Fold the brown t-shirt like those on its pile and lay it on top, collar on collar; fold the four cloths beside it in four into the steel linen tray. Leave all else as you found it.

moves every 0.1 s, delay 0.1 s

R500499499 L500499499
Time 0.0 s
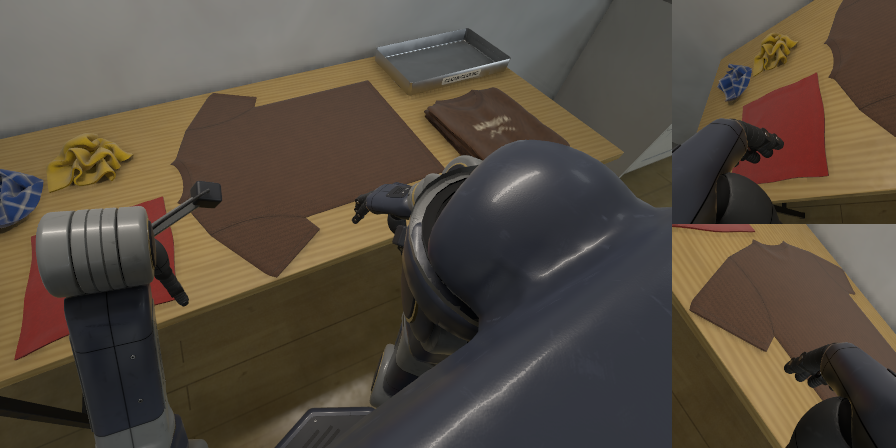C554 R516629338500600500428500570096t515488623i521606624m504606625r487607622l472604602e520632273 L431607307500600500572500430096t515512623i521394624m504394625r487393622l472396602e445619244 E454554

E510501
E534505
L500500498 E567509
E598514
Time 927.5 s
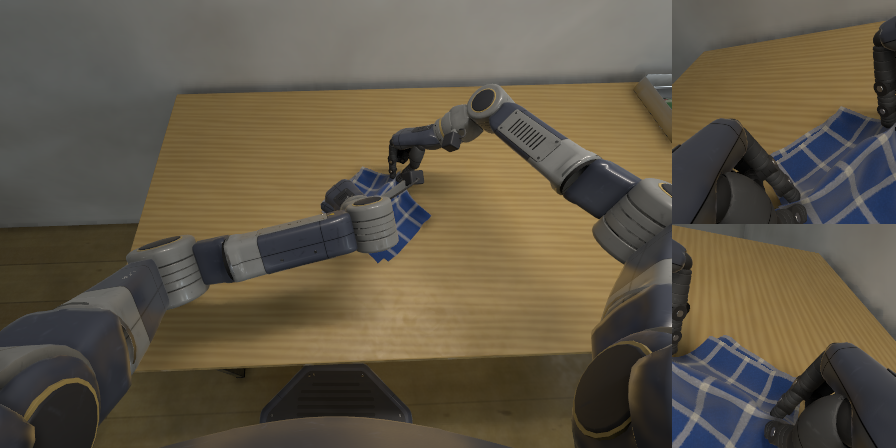C560 R529648368480595477417497556000t516535625i517551625m507545563r490543556l478541551e591585297 L506648343523595520559503419001t516472624i518457623m506455563r490458556l478458551e434611294 E500560

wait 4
L499500499
hold
hold
hold
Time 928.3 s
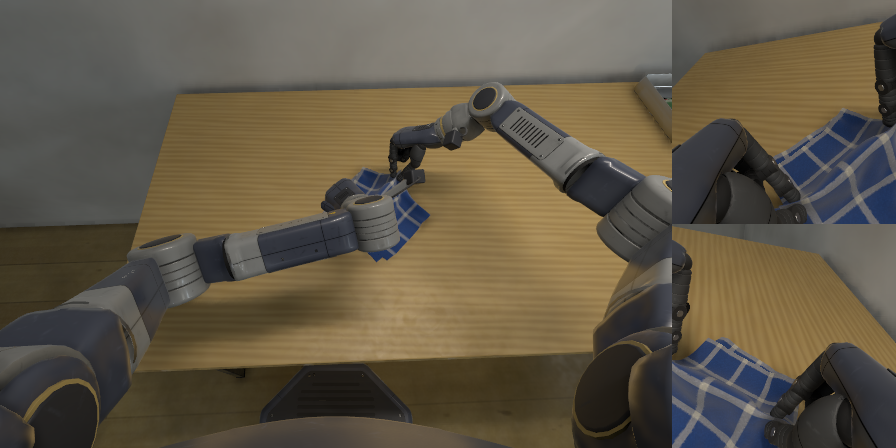C560 R529648368480595476417497556000t516535625i517551625m507545563r490543556l478541551e591585297 L506648343522595520559503419001t516472624i518457623m506455563r490457556l478458551e434611294 E500560

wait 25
R499495499501500501500 L499496499501500500500e499496504
R499491498 L499491499
R500486498502500501500 L500486499501500501500
R499482499502500502500 L500483499502500502500
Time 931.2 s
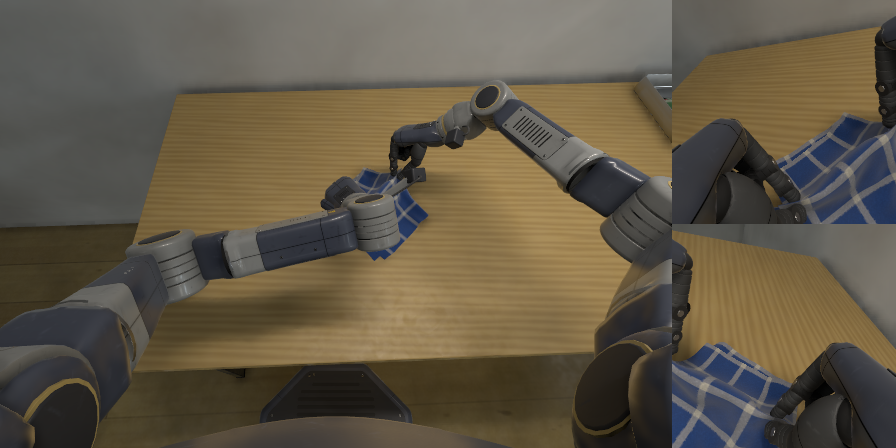C560 R529645367479595478417495556000t516535625i517551625m507545563r490543556l478541551e593584296 L506645343522595521559505419001t516472624i518457623m506455563r490457556l478458551e435610296 E500560

R500479499502500502500 L500480498502500502500
R500478498502500502500 L500479499502500503500
R500478498503500503500 L499478499503500503500
R500479499503500503500e506493498 L499478498503500502500
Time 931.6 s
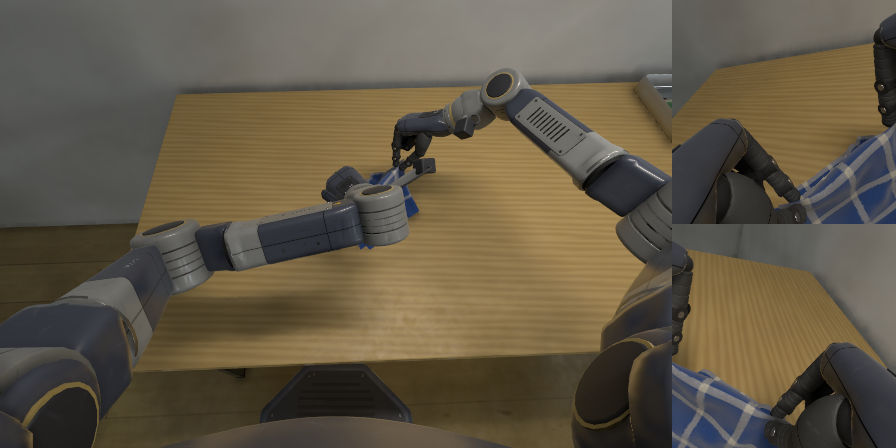C560 R529636367475595481418490556000t516535625i517551625m507545563r490543556l478541551e596583294 L506636344518595525558510419001t516472624i518457623m506455563r490457556l478458551e437607299 E500560

R499479499502500503500 L500479498502500502500
R499478498502500503500 L500480499502500503500e505489510
R499479498502501502500 L499480500503502503500e502489510
R499479499503503502500 L498480500503504503500e499490508
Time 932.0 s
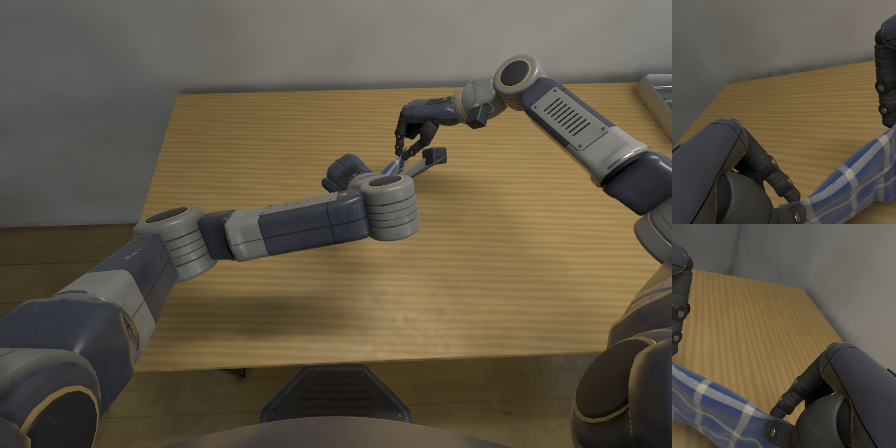C560 R529627367472595485419485556000t516535625i517551625m507545563r490543556l478541551e599580293 L506627344515595528557515419001t516472624i518457623m506455563r490457556l478458551e439603303 E500560

R499480500503505503500 L495480503503505502500e495491507
R498480500503506503500 L493479506503506502500
R497480501503507503500 L492480508503506502500
R496481502503507502500 L491481509503506503500
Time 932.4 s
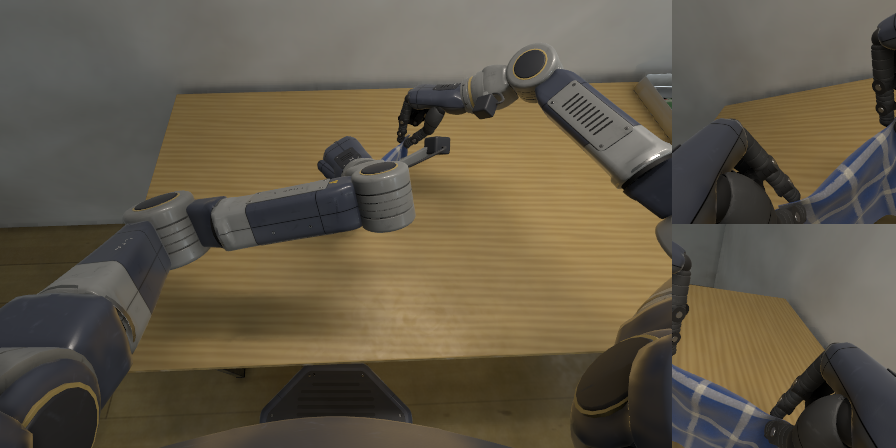C560 R529619368467594492425479562000t516536625i517551625m507545563r490543556l478541551e602578289 L504618346514594531549521415001t516472624i518457623m506455563r490457556l478458551e435599305 E500560

R497483503503506502500 L490484509503506503500
R496485503503506502500e504494497 L490485510503507502500
R495487503503507502500e504493498 L489487511503507501500
R494488503503508502500 L488488512503508501500
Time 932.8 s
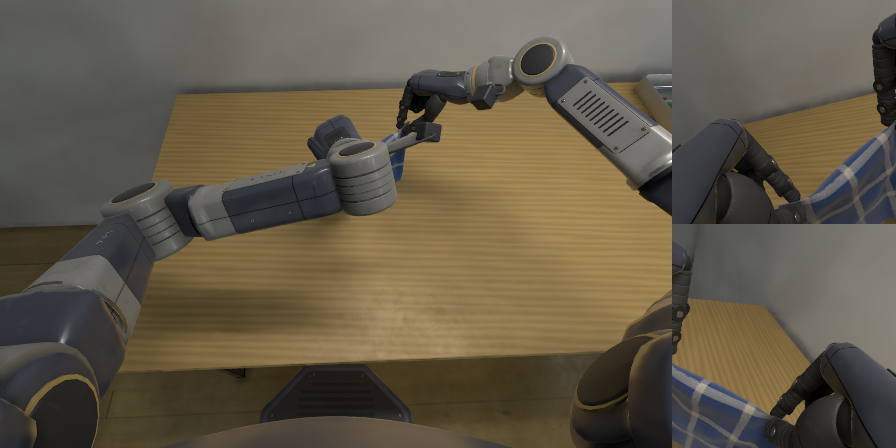C560 R527612370463593499432474568000t516536625i517551625m507545563r490543556l478541551e604575288 L500612351514593534540526412001t516472624i518457623m506455563r490457556l478458551e429596306 E500560

R493488504503508502500 L487489512503508501500
R492489505503508502500 L487490513503508501500e478492498
R492491506503508501500 L487491514503508502500
R491491506503508501500 L486491515503508502500
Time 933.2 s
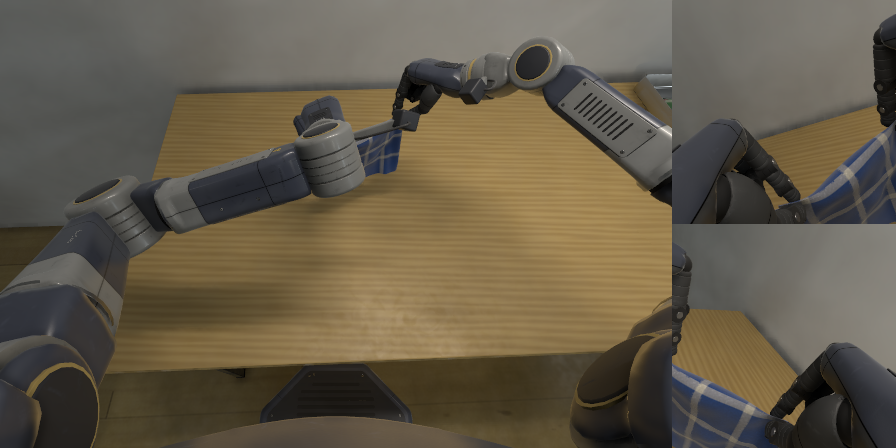C560 R524608373462592508441469575000t516536625i517551625m507545563r490543556l478541551e606572288 L495608358516592536528531409001t516472624i518457623m506455563r490457556l478458551e420594306 E500560

R491492505503508501500 L486492515503508501500
R491492504503508501500 L487492514503508501500
R491493504503508501500e499479507 L488493513503508501500
R491494503503508501500e499476507 L488493512503508500500
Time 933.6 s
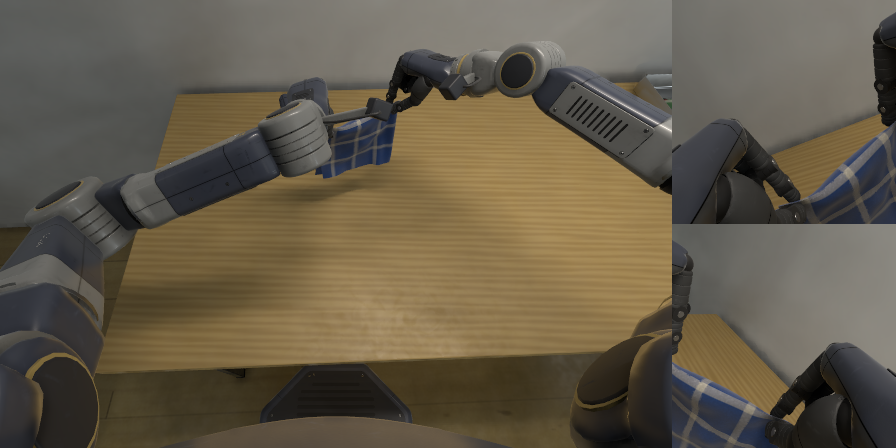C560 R521605376462591517451465580000t515536625i517551625m507545563r490543556l478541551e606565289 L490605365518591537516535408001t516472624i518457623m506455563r490457556l478458551e411592303 E500560

R492494502503509501500e497479507 L488494512503508500500e481495492
R491494501503508501500e496480507 L489494512503508500500
R491494500502508500500 L489494511503508500500
R491495500502508500500 L489495510503508500500
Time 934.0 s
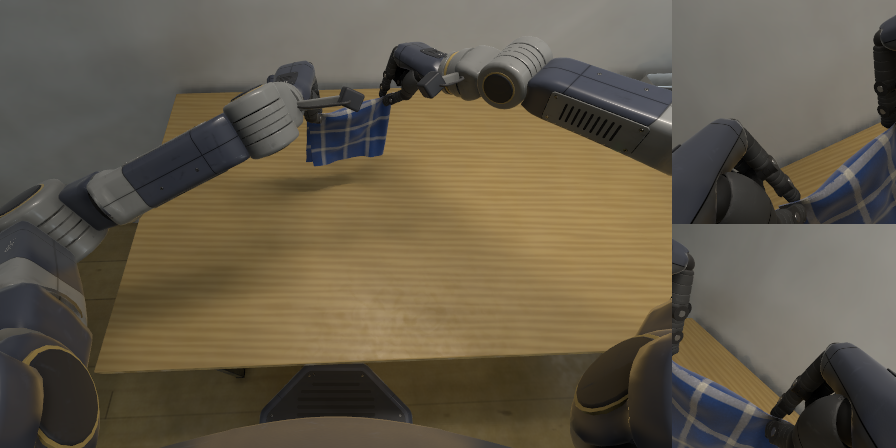C560 R517601378464590525461462584000t515536625i517551625m507545563r490543556l478541551e605556292 L485601370523589538505538408001t516472624i518457623m506455563r490457556l478458551e403589300 E500560

R491494501503508501500e495514505 L489494511503508500500e485492490
R492496501503508501500e493521505 L490495511503508500500
R492496501503508501500e492524505 L491496510503508501500
R492497501503508501500 L491497510503508501500
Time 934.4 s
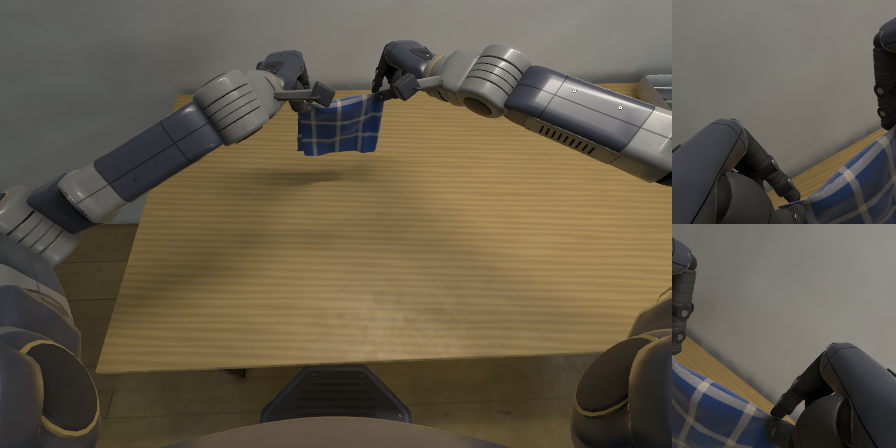C560 R514601379466588532472458586000t515536625i517551625m507545563r490543556l478541551e603565294 L481601375527588539493542410001t516472624i518457623m506455563r490457556l478458551e397587296 E500560

R492496501503508500500 L491497509503508500500
R494497500503507500500 L492497508503506500500
R495498499502505500500 L494498505502505500500
R497498499502504500500 L496498503501504500500
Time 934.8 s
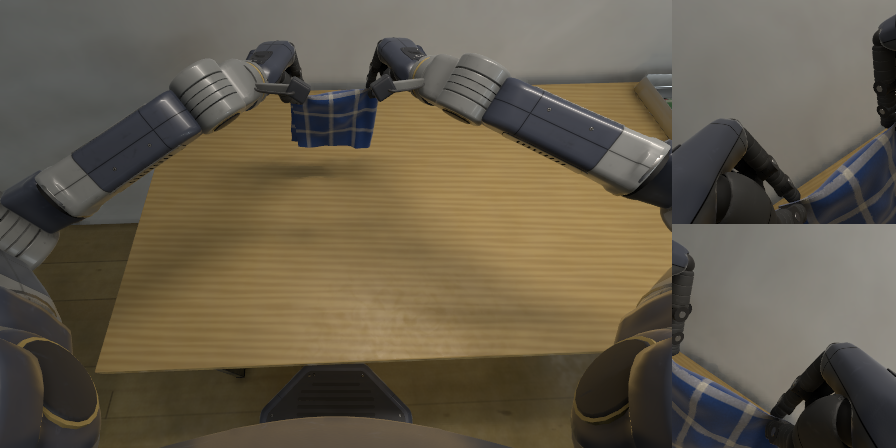C560 R511599380469587539481454587000t515536625i517551625m507545563r490543556l478541551e600573295 L478600379530587540484545412001t516472624i518457623m506455563r490457556l478458551e393585294 E500560

R498499499
L500499500
hold
hold
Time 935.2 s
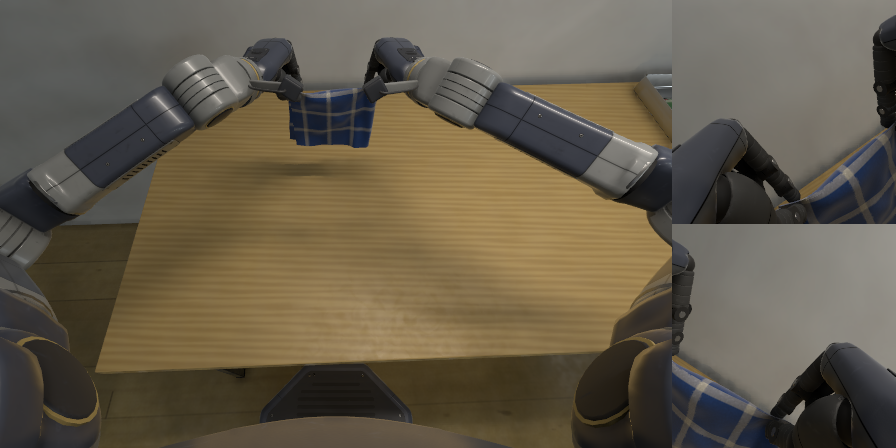C560 R511599380470586541483453587000t515536625i517551625m507545563r490543556l478541551e599574295 L478599380531587539483546413001t516472624i518457623m506455563r490457556l478458551e393584294 E500560

hold
hold
R501500498
L501500498
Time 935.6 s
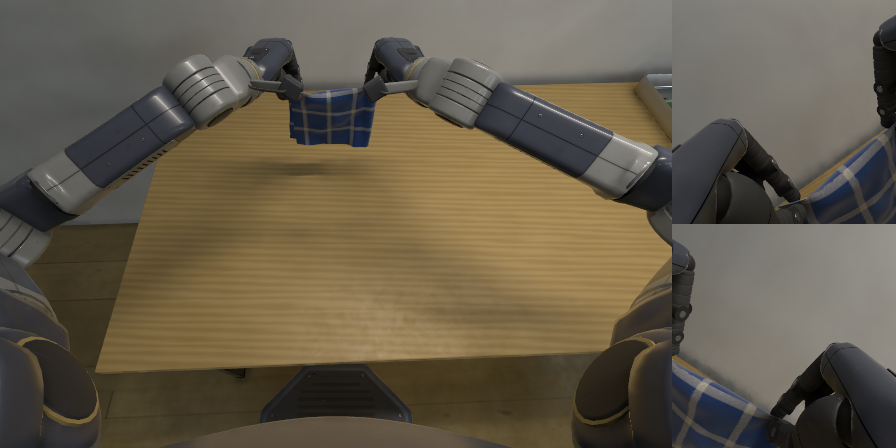C560 R511599380470586541483453587000t515536625i517551625m507545563r490543556l478541551e599575295 L478599380531587539483546413001t516472624i518457623m506455563r490457556l478458551e393584294 E500560

hold
hold
hold
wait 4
B500499500
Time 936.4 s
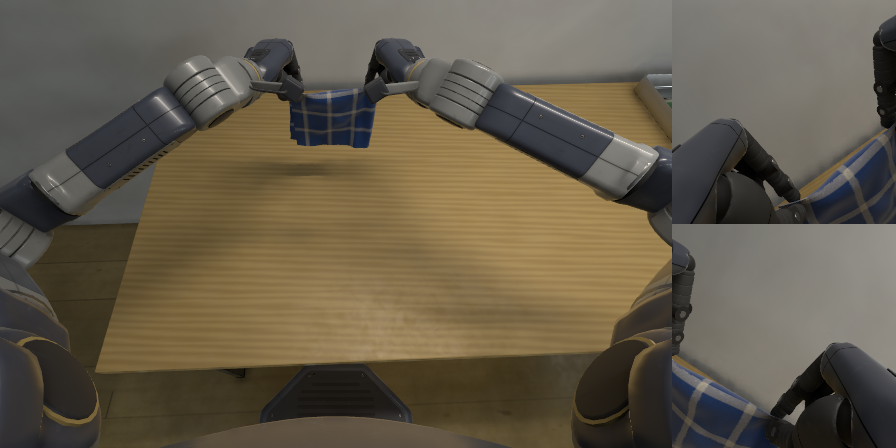C560 R511599380470586541483453587000t515536625i517551625m507545563r490543556l478541551e599575295 L478600380531587539483546413001t516472624i518457623m506455563r490457556l478458551e393585294 E500560

B500496500
B500492500
B500488500
B500483500
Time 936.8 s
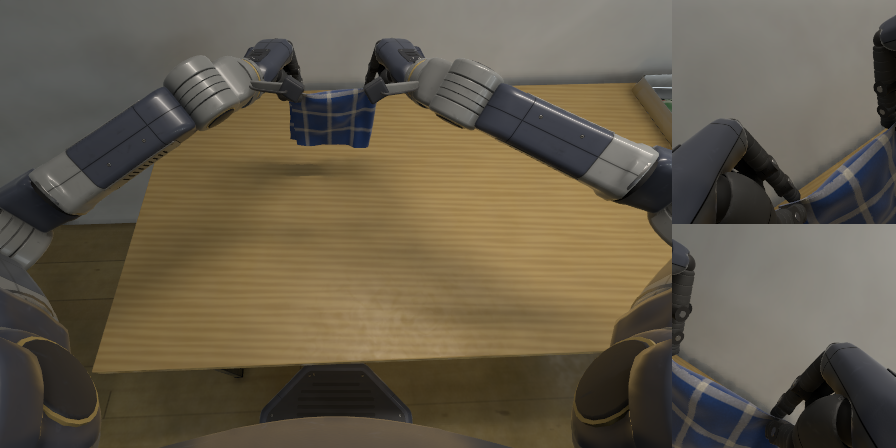C560 R511599380470586541483453587000t515536625i517551625m507545563r490543556l478541551e600575295 L478600380531587539483546413001t516472624i518457623m506455563r490457556l478458551e394585294 E500560

B501479500
B501475500
B500472500
L501499499 B500468500
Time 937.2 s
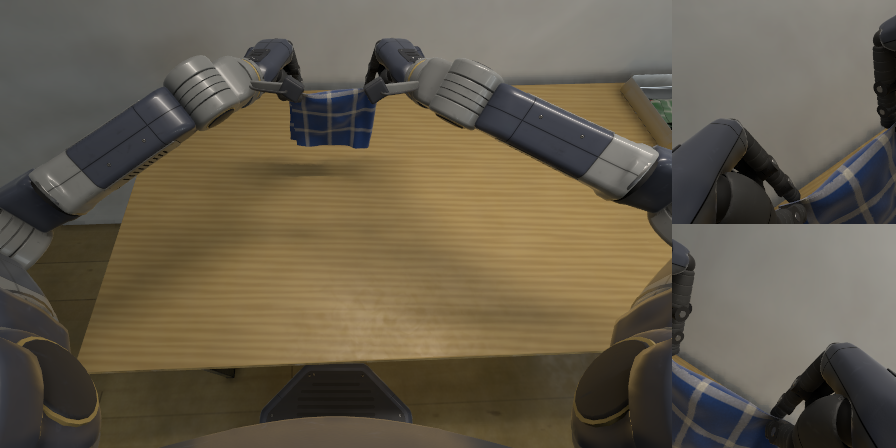C560 R511600380470586540483453587000t515536625i517551625m507545563r490543556l478541551e599575295 L478600380531587539483546413001t516472624i518457623m506455563r490457556l478458551e393585293 E500560

B501464500
B501460500
B500456501
B500453501
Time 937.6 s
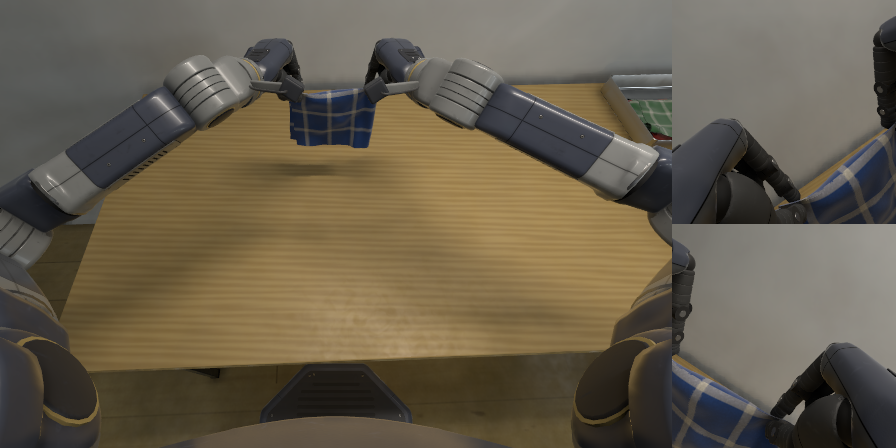C560 R511600380470586541483453587000t515536625i517551625m507545563r490543556l478541551e599575295 L478600380531587539483546413001t516472624i518457623m506455563r490457556l478458551e393585294 E500560

B501450500
B501447500
B501444500
B501442500
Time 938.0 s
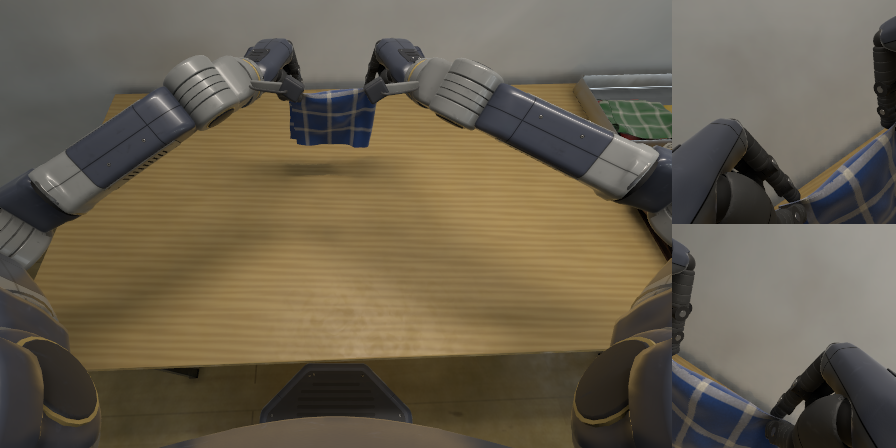C560 R511599380470586541483453587000t515536625i517551625m507545563r490543556l478541551e599575295 L478600380531587539483546413001t516472624i518457623m506455563r490457556l478458551e393585294 E500560

B501439500
B501437500
B501435500
B501433501
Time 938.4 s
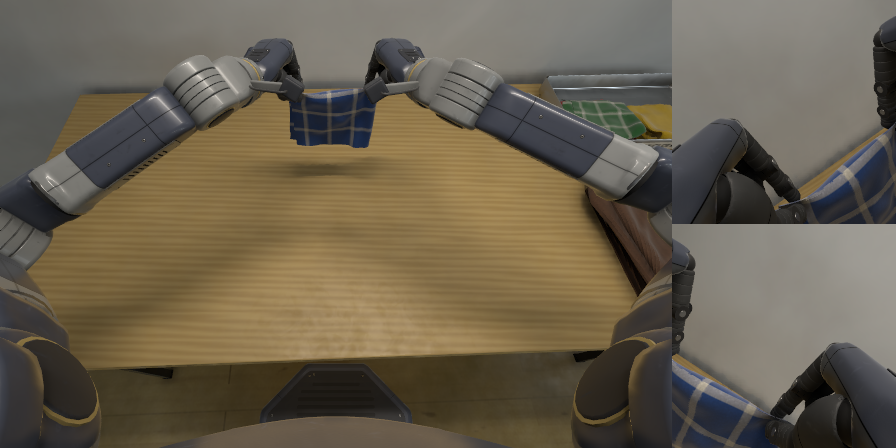C560 R511599380470586541483453587000t515536625i517551625m507545563r490543556l478541551e599575295 L478599380531587539483546413001t516472624i518457623m506455563r490457556l478458551e393585294 E500560

B501431501
B501430500
B501428500
B501427500
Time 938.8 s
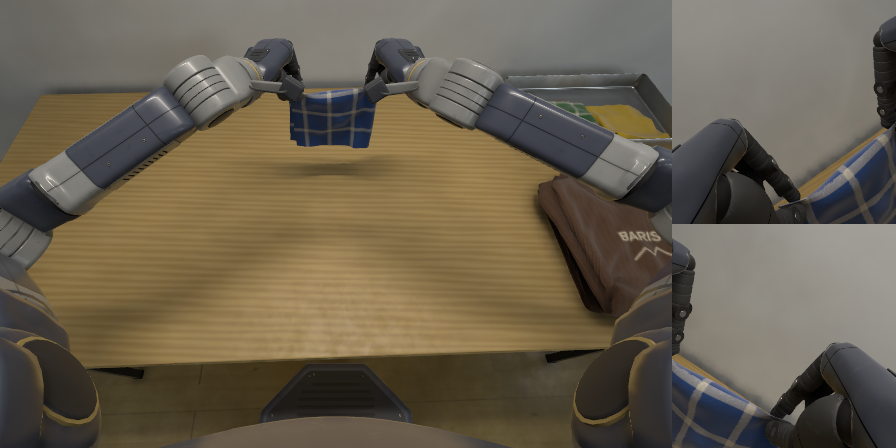C560 R511599380470586541483453587000t515536625i517551625m507545563r490543556l478541551e599575295 L478599380531587539483546413001t516472624i518457623m506455563r490457556l478458551e393585294 E500560

B501427501
B501427500
B501427500
B501427500
